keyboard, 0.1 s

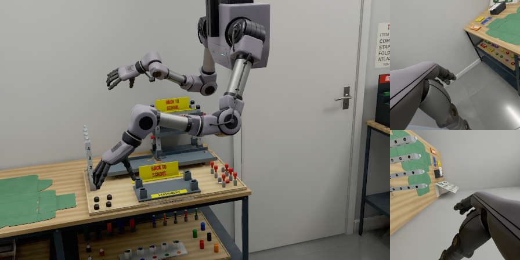R -390 474 2213, -48 69 53, -82 -16 -54, 96, tips 15 -12 123, 26 105 124, 5 106 125, -16 106 122, -40 102 103. L -281 598 1349, 0 100 0, 96 0 28, 96, tips 15 12 123, 26 -105 124, 5 -106 125, -16 -106 122, -40 -102 103. Base. Camera 1738, -1 31 95, 100 4 0

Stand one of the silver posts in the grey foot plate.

R> d1 f7 s16 k6 e3 l4
